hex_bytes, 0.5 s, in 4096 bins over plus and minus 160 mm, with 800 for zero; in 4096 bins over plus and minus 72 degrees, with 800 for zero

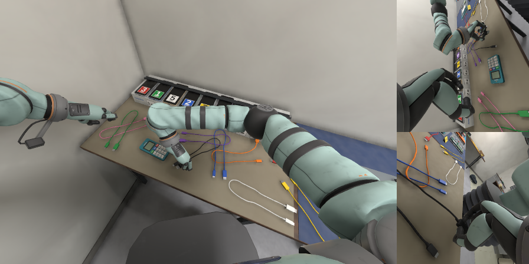R -46 502 203, -8 99 -7, 67 0 -75, 5, tips 15 27 90, 15 51 91, 5 37 53. L -292 361 292, -13 91 40, -95 0 -31, 13, tips 14 -22 90, 14 -57 91, 5 -36 62. Base. Head -9 46. Camera 1329, 2 82 58, 100 -3 0

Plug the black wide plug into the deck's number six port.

7E78036C2800800800FFF8008008008008008008008008007E383F814800800800D73800800800800800800800800800800800800800800
